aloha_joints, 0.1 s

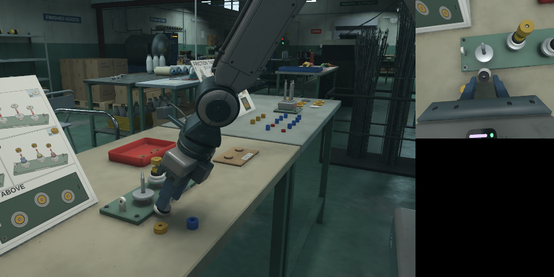R joints -14 25 -7 124 -22 4 32, 564 58 40, 46 -1 -89, -2 -100 0, 38. Torso joints 493. Base. Camera 232 543 326, 44 -86 -27, -89 -46 0
[-0.247, 0.443, -0.118, 2.170, -0.393, 0.068, 0.562, 0.35, 0.493, 0.000, 0.000, 0.000]

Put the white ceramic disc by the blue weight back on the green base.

[-0.257, 0.472, -0.127, 2.153, -0.390, 0.056, 0.565, 0.35, 0.493, 0.000, 0.000, 0.000]
